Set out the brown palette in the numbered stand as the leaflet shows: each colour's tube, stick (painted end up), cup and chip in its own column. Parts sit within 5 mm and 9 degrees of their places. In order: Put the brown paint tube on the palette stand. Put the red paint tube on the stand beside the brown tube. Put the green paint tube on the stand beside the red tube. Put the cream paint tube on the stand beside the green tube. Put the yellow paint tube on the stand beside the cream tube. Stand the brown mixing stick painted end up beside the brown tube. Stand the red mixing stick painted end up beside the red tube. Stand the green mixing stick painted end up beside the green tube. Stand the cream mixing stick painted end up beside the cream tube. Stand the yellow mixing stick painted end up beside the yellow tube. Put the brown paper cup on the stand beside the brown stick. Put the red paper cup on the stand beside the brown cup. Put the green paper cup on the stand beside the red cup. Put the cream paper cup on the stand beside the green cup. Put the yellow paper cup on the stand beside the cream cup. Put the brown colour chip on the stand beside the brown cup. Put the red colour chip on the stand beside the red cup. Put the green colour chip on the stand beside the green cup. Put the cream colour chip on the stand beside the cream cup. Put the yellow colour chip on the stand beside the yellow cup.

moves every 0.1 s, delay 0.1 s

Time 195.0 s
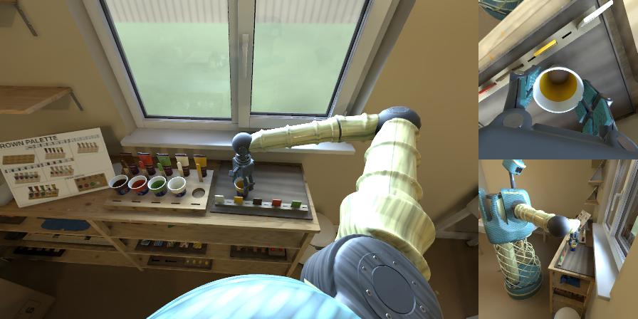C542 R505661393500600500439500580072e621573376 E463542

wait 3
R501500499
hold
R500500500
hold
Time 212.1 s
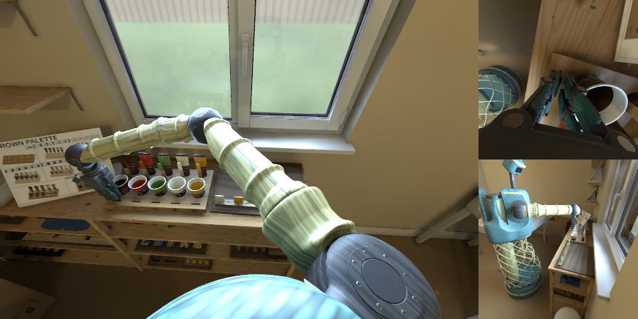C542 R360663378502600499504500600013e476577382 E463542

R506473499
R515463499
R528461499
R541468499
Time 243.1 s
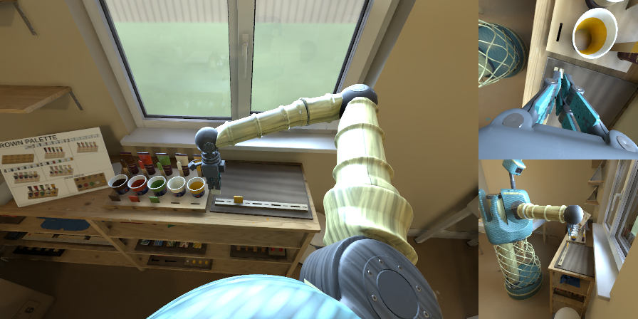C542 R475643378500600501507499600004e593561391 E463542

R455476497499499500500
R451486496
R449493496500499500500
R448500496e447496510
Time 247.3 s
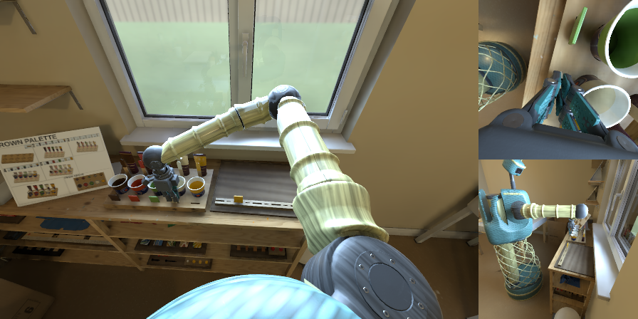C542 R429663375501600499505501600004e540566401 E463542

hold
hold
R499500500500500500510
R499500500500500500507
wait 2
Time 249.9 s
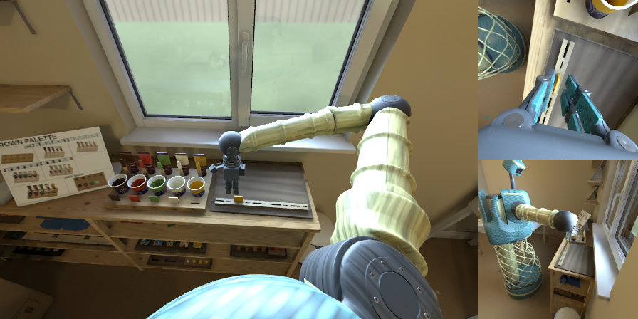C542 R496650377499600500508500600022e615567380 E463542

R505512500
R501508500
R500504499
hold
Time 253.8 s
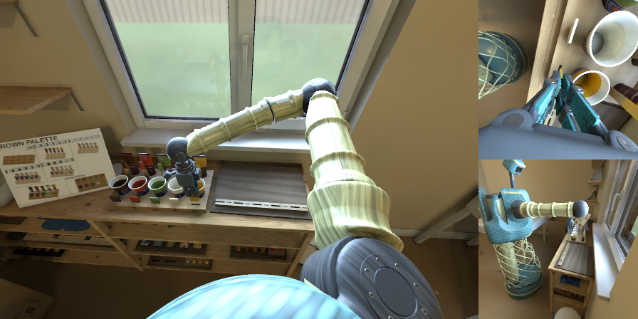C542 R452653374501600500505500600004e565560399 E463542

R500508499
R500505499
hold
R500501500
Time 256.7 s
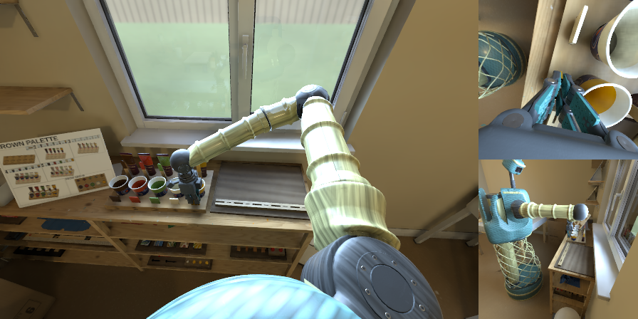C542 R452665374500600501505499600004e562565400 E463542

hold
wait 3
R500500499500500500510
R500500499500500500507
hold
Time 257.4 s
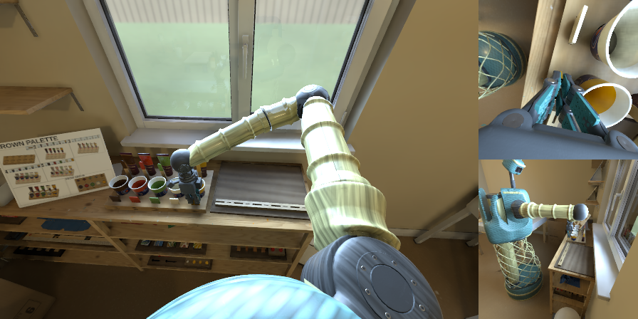C542 R452665374500600500505500600006e562565400 E463542

hold
R500497500
R500490500
R499481500
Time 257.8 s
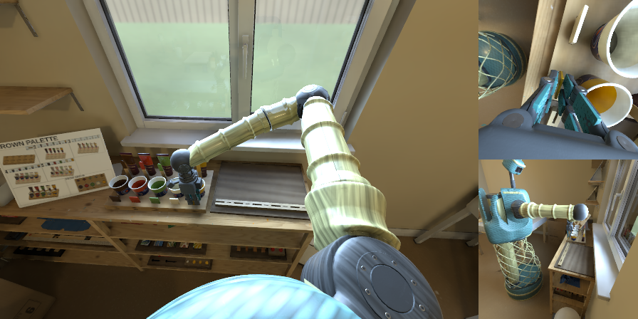C542 R452665374500600500505500600013e562565399 E463542

R499469499
R499459499
R500453500e509481496
R501451500500500499540e510482496
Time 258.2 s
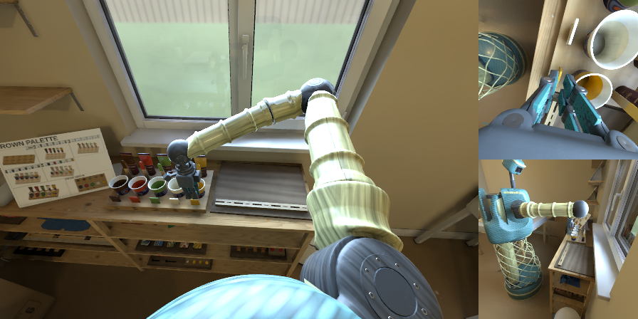C542 R452653374500600501505499600013e565559398 E463542

R503452500500500499540
R509457500499500500540
R522467500499500500531
R534479501
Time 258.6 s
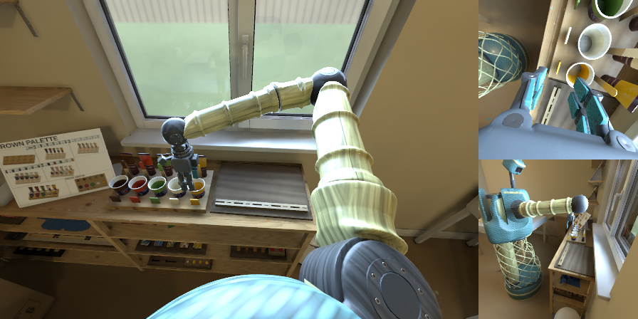C542 R454633374500600501504499600057e571551396 E463542

R544490502
R547497502
R545498501
R539499501e542512484
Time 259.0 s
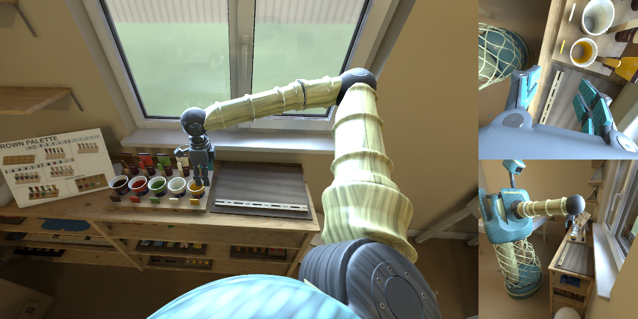C542 R471627375499600500504500600070e590551390 E463542

R527499501e530510488
R516500501e516507493
R507500500
hold
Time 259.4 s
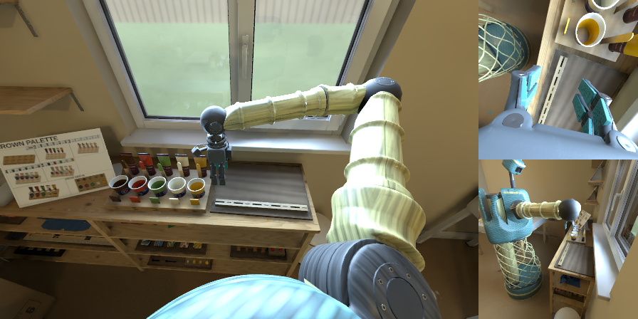C542 R484626376499600500504500600070e604555385 E463542

hold
hold
hold
hold
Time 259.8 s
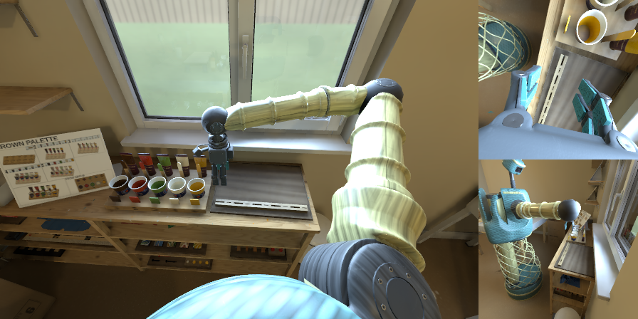C542 R484626375500600500504500600070e604556385 E463542

hold
hold
hold
hold
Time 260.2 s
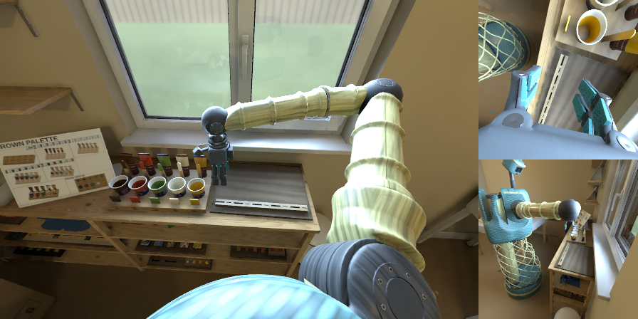C542 R484626375500600500504500600070e604556385 E463542

done
